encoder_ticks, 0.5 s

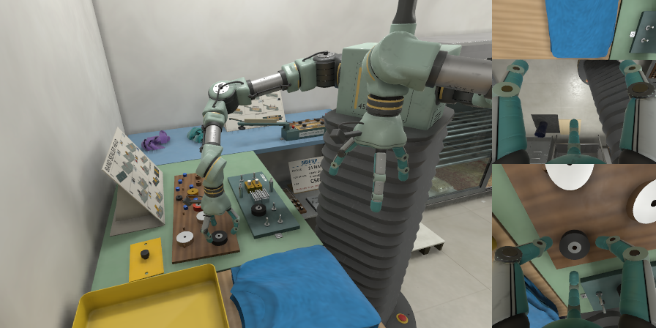R joints 79 42 -111 82 -115 71 13, 521 -294 53, -1 0 -100, -98 -18 1, 76, tips 0 -45 146, 40 23 147, -40 23 147. L joints 100 33 -84 113 -119 120 -50, 436 123 360, 0 0 -100, 0 -100 0, 142, tips 0 82 147, 71 -41 147, -71 -41 147. Torso joints 496. Base. Camera 971 299 674, -63 -63 -46, -69 72 -4
2941,2521,782,2984,741,2857,2202,76,0,-45,146,40,23,147,-40,23,147,3182,2423,1093,3332,692,3413,1482,142,0,82,147,71,-41,147,-71,-41,147,496,0,0,2048

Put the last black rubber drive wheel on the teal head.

2932,2515,783,2973,737,2849,2210,76,0,-46,146,40,24,147,-40,23,147,3182,2423,1092,3331,693,3413,1482,142,0,82,147,71,-41,147,-71,-41,147,496,0,0,2048
